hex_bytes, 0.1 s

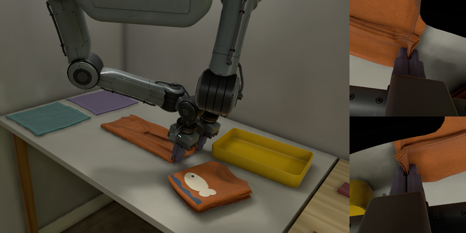R 127 596 1091, -17 97 14, -75 -22 62, 6. L 44 596 996, -17 98 14, 75 22 -62, 5. Base. Camera 612, 2 40 92, 100 -6 0

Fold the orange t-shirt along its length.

7FB84A7D08277F37FDEDE7FC7B37D0800800800ECC800800800
